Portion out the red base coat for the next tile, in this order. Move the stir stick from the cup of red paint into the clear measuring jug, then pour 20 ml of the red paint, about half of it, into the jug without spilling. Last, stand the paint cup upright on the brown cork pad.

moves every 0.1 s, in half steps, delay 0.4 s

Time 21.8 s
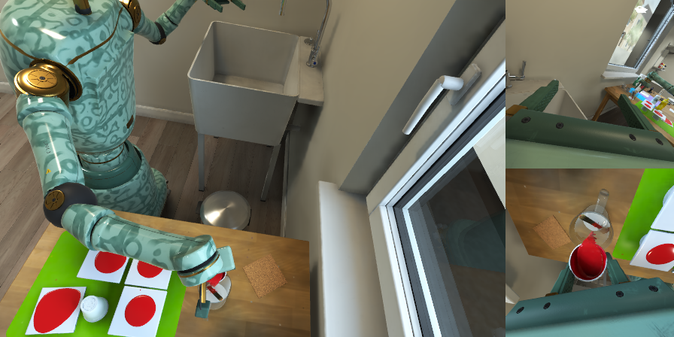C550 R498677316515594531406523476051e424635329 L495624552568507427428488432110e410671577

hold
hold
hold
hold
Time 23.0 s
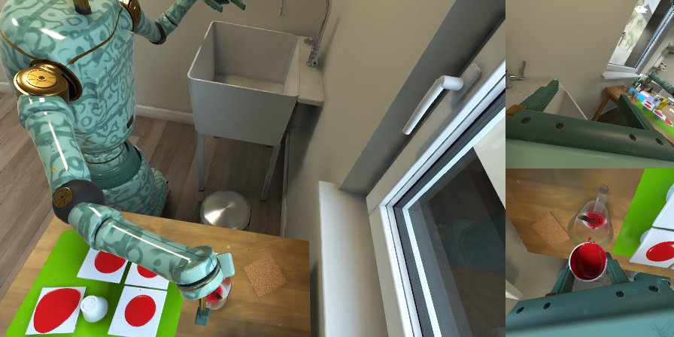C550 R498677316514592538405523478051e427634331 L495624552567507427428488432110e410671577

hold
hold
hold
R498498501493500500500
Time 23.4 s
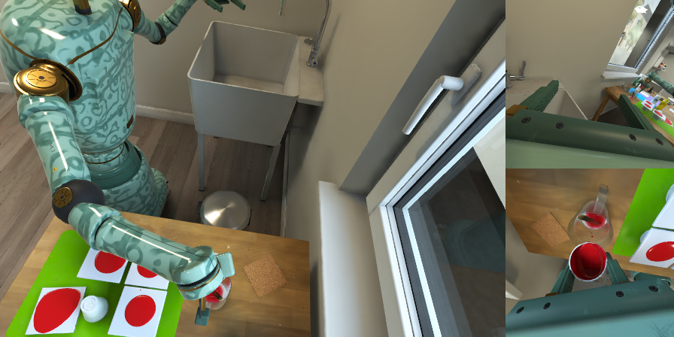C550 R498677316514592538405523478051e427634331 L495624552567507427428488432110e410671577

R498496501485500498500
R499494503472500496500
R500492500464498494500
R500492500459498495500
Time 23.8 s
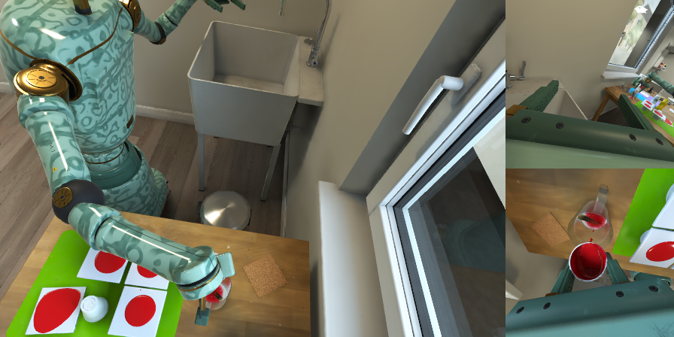C550 R498677316514592538405523478051e427634331 L495624552567507427428488432110e410671577

R500492500459500495500
R501494502459500495500
R503496501459498495500
R518498503460490492500
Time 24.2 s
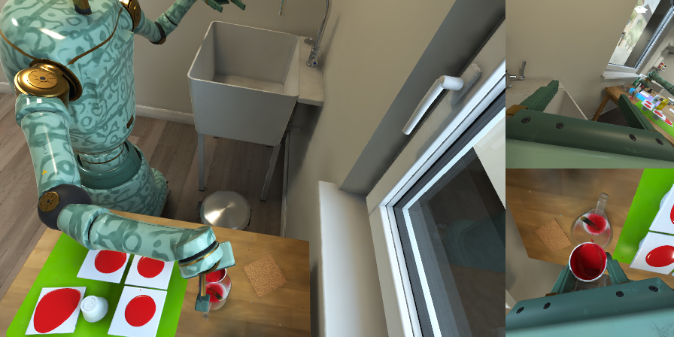C550 R498676316516597519406521473051e421635327 L495623552567507427427488432110e410671577

R537500507463484490500
R557502512468476489500
R567504513472470489500
R571508513474468488500
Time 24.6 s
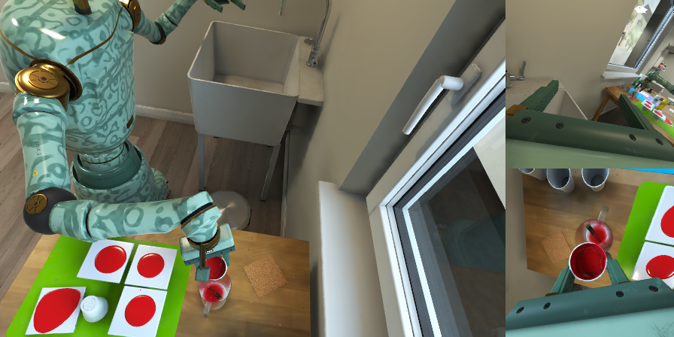C550 R498675316520597488407515468051e416635325 L495623552567507427428488432110e410671577

R572512514473468486500e529516520
R573522516471468487500e528518523
R573532516473468486500
R570546515474468488500
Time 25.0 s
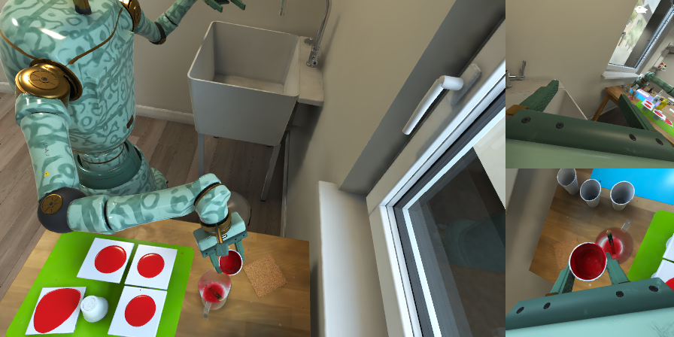C550 R509676318531590469415512449051e421638328 L495624552568507427428488432110e410671577

R562554513475472490500
R541566510483480492500
R519574505492490495500
R506568501
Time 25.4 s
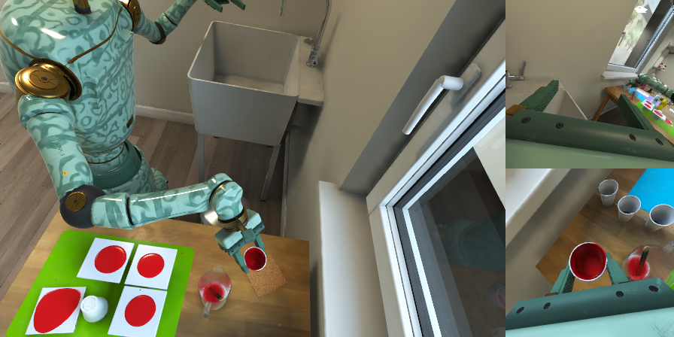C550 R525681322547579460430506429051e428642333 L495623552568507427428488432110e410671577

R500554500
R497536499
R497526499
hold
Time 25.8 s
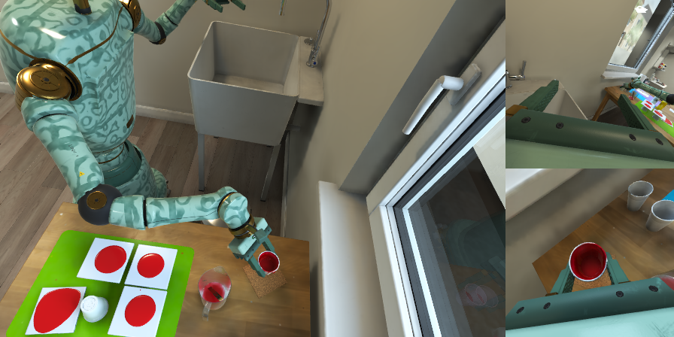C550 R535695324557571458441500419051e432649339 L495624552568507427428488432110e410671577

R497504499
hold
hold
hold
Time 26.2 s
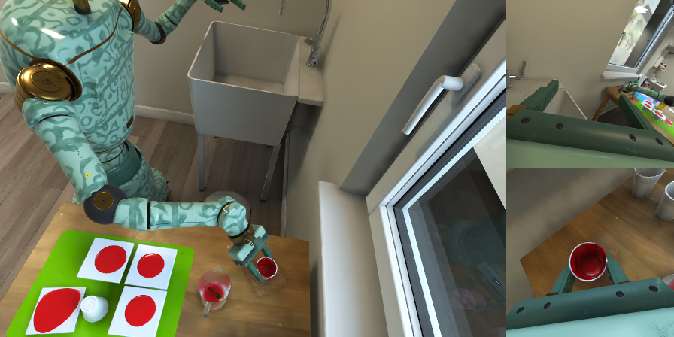C550 R535704324557571458441500419051e433653341 L495623552568507427428488432110e410671577

hold
hold
R500500500500500500529
hold
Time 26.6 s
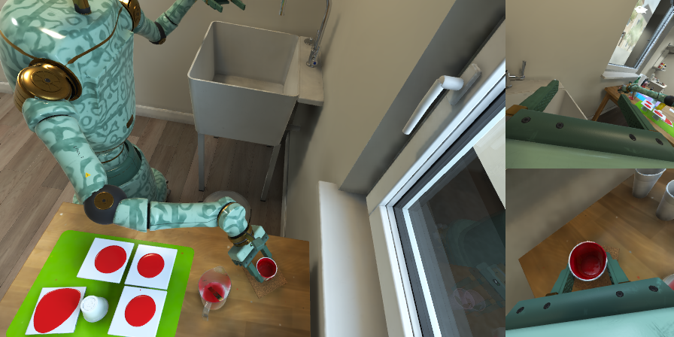C550 R535704324557571458441500419051e433653341 L495624552568507427428488432110e410671577

hold
hold
R499500498
hold
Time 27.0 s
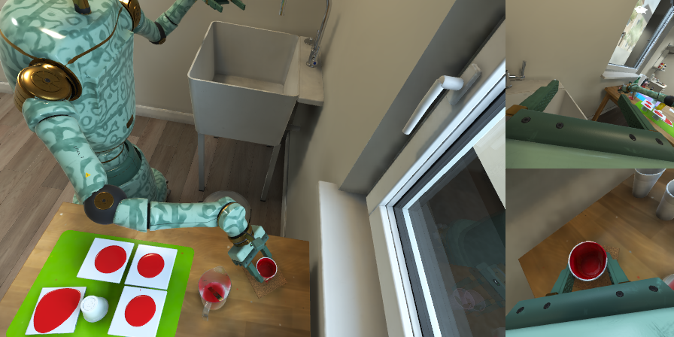C550 R535704324557571458441500419051e433653341 L495624552567507427428488432110e410671577

R498496501
R495484503
R490468506
R483444510
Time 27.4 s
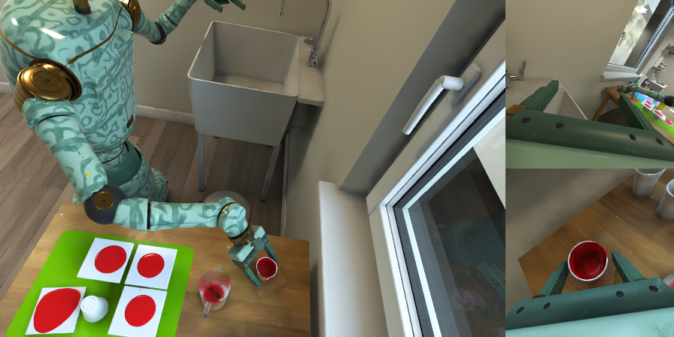C550 R535705324557571458441500419080e433653341 L495624552567507427428488432110e410671577

R479424515
R481412514
R485410509
R490424506
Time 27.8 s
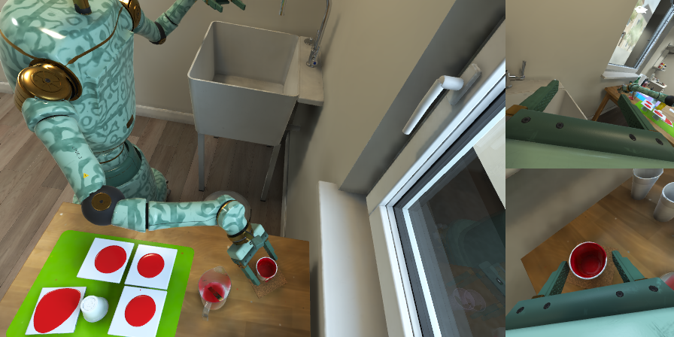C550 R534701324557571458441500419080e431652339 L495624552567507427428488432110e410671577

R493440504
R497468502
hold
hold
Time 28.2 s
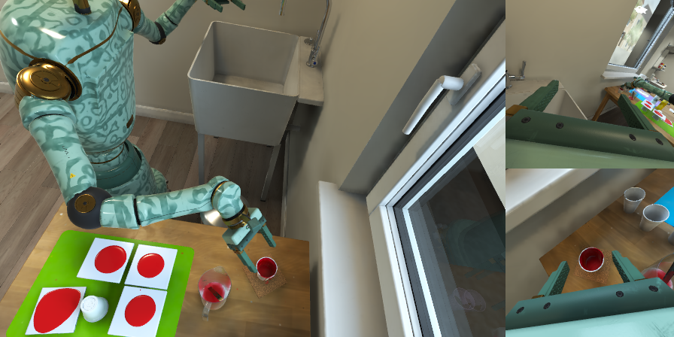C550 R530684327557570458441500419080e428646334 L495623552567507427427488432110e410671577

hold
hold
hold
hold
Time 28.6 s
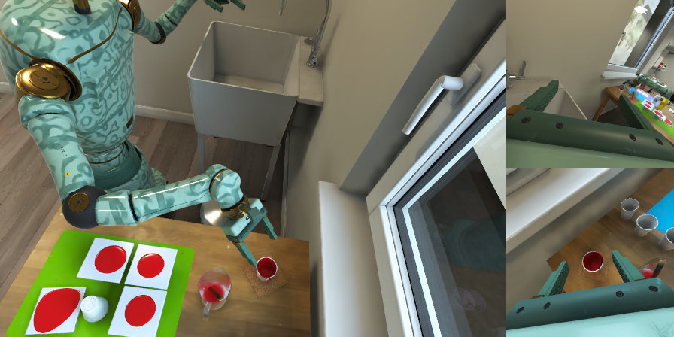C550 R529676328557571459441500419080e428643333 L495624552567507427428488432110e410671577

hold
hold
hold
hold
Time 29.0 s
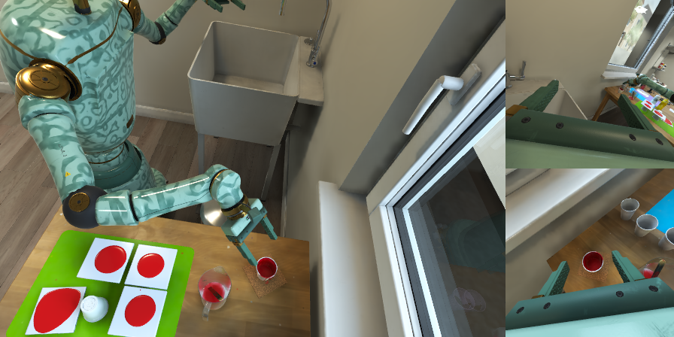C550 R529676328557571458441500419080e428643333 L495624552567507427428488432110e410671577

hold
hold
hold
hold
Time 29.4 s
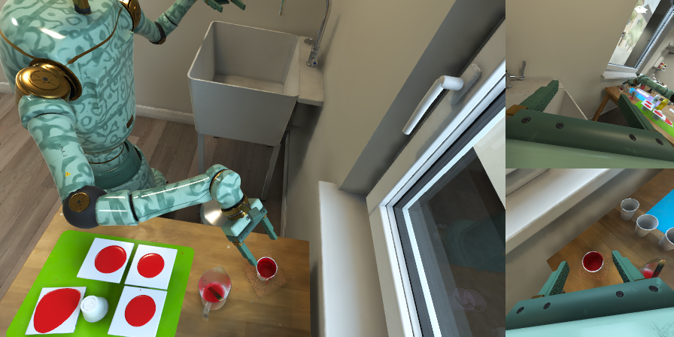C550 R529676328557571458441500419080e428643333 L495624552567507427428488432110e410671577

hold
hold
hold
hold
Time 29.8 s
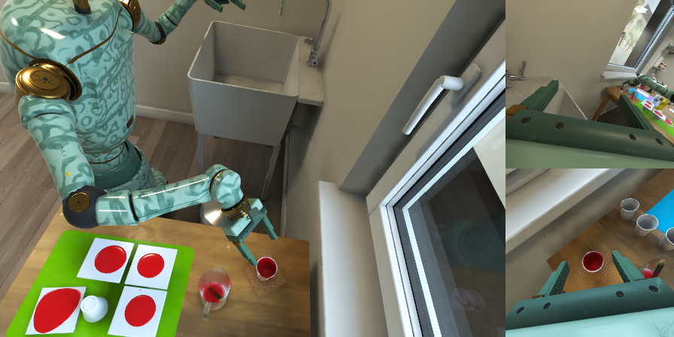C550 R529676328557571459441500419080e428643333 L495624552567507427428488432110e410671577

hold
hold
hold
hold
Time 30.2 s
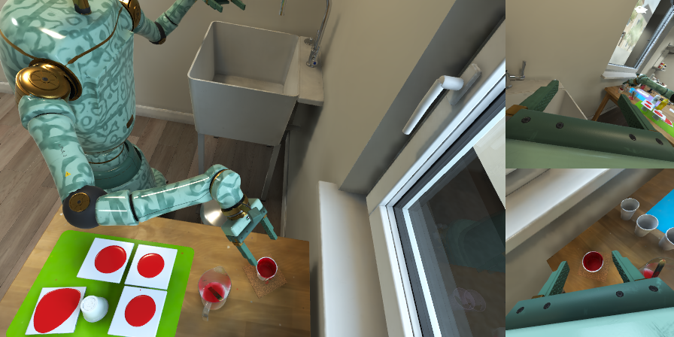C550 R529676328557571459441500419080e428643333 L495624552567507427428488432110e410671577

done
